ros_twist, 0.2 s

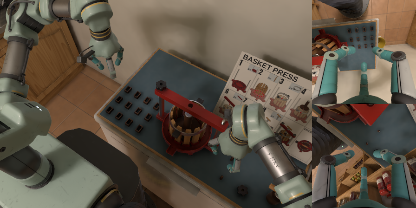R 391 -329 223, 0 1 -100, 19 -98 -1, 54, tips 0 -35 147, 30 17 146, -30 18 147. L 409 141 334, -1 0 -100, -40 92 1, 48, tips 0 32 146, 28 -16 147, -28 -16 147. Base. Camera 46 -311 990, 42 31 -85, 56 -83 -3

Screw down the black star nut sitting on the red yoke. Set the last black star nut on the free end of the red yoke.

right_twist: {linear: {x: -0.008, y: -0.217, z: -0.200}, angular: {x: -0.01, y: -0.02, z: 0.54}}
right_gripper: {position: 0.054}
right_thumb: {thumb_x: 0.000, thumb_y: 0.000, thumb_z: 0.000}
right_index: {index_x: 0.000, index_y: 0.000, index_z: 0.000}
right_middle: {middle_x: 0.000, middle_y: 0.000, middle_z: 0.000}
left_twist: {linear: {x: 0.107, y: -0.248, z: -0.036}, angular: {x: -0.01, y: -0.03, z: 0.45}}
left_gripper: {position: 0.048}
left_thumb: {thumb_x: 0.000, thumb_y: 0.000, thumb_z: 0.000}
left_index: {index_x: 0.000, index_y: 0.000, index_z: 0.000}
left_middle: {middle_x: 0.000, middle_y: 0.000, middle_z: 0.000}
cmd_vel: {linear: {x: 0.000, y: 0.000}, angular: {z: 0.00}}
